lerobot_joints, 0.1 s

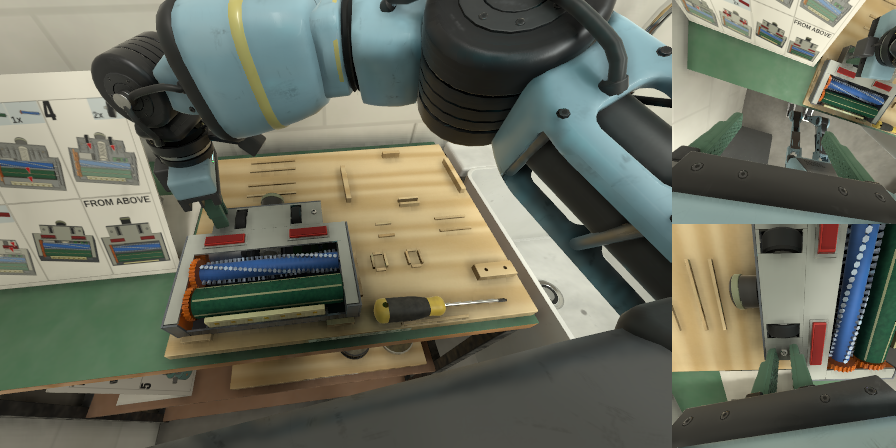R joints 138 -10 -109 65 -63 78 152, 509 112 79, -1 1 -100, -99 -12 1, 17. L joints 162 58 -88 114 128 -113 65, 357 278 311, 0 0 -100, 0 -100 0, 110. Torso joints 372. Base. Head -12 52. Camera 200 -16 407, 60 -13 -79, -21 -98 0
{"right_j1.pos": 137.6, "right_j2.pos": -10.1, "right_j3.pos": -108.8, "right_j4.pos": 64.9, "right_j5.pos": -63.1, "right_j6.pos": 78.3, "right_j7.pos": 152.5, "right_grip.pos": 16, "left_j1.pos": 162.2, "left_j2.pos": 57.7, "left_j3.pos": -88.5, "left_j4.pos": 114.1, "left_j5.pos": 128.5, "left_j6.pos": -113.1, "left_j7.pos": 64.9, "left_grip.pos": 100, "t1.pos": 372.3, "forward.pos": 0.0, "left.pos": 0.0, "turn_left.pos": 0.0, "pan.pos": -12.0, "tilt.pos": 51.9}

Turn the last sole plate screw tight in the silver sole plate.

{"right_j1.pos": 135.6, "right_j2.pos": -9.5, "right_j3.pos": -106.0, "right_j4.pos": 64.8, "right_j5.pos": -66.2, "right_j6.pos": 80.1, "right_j7.pos": 127.3, "right_grip.pos": 21, "left_j1.pos": 162.1, "left_j2.pos": 57.7, "left_j3.pos": -88.5, "left_j4.pos": 114.1, "left_j5.pos": 128.5, "left_j6.pos": -113.1, "left_j7.pos": 64.9, "left_grip.pos": 100, "t1.pos": 372.3, "forward.pos": -0.2, "left.pos": -0.1, "turn_left.pos": 0.0, "pan.pos": -12.0, "tilt.pos": 51.9}
